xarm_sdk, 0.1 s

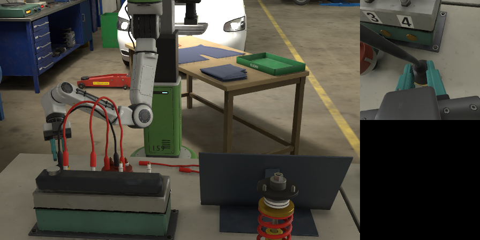R 786 -242 904, 66 27 -70, 38 -92 1, 25. Base. Camera 2138 318 1578, -93 -9 -36, -9 100 -1
arm.set_servo_cartesian([786.2, -242.1, 903.6, 179.5, -45.2, 22.7])
arm.set_gripper_position(225)
base.move(0.0, 0.0, 0.0)

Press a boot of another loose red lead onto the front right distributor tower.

arm.set_servo_cartesian([777.3, -244.6, 910.3, 179.5, -45.2, 22.7])
base.move(0.1, 0.0, 0.0)
